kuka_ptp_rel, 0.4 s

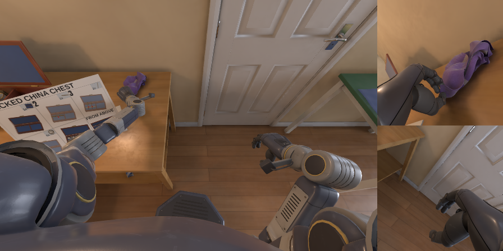R joints 7 -7 11 140 21 -100 -23, 327 -214 968, 0 0 -100, 97 26 0, 46, tips 14 16 124, 24 77 125, 7 77 125, -10 40 66, -21 39 60. L joints 41 45 -80 41 -37 -49 111, 653 469 806, 39 42 -82, -56 -60 -57, 4, tips 17 -42 119, 23 -61 123, 6 -61 122, -10 -40 64, -21 -39 57. Torso joints 630. Base. Head 9 59. Camera 100 12 1476, 51 8 -86, 16 -99 0

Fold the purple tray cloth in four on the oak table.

R: GRIP(46.0)
L: PTP_REL {A1 0.04, A2 -0.50, A3 -0.13, A4 0.23, A5 -0.48, A6 -0.37, A7 0.36}
L: GRIP(13.7)
L: SET_thumb({thumb_x -1.0, thumb_y 3.0, thumb_z 3.4})
L: SET_index({index_x 0.3, index_y 1.7, index_z 1.5})
L: SET_middle({middle_x 0.1, middle_y 0.9, middle_z 2.3})
L: SET_ring({ring_x 0.0, ring_y 0.0, ring_z 1.5})
L: SET_little({little_x -0.6, little_y 0.0, little_z 1.6})
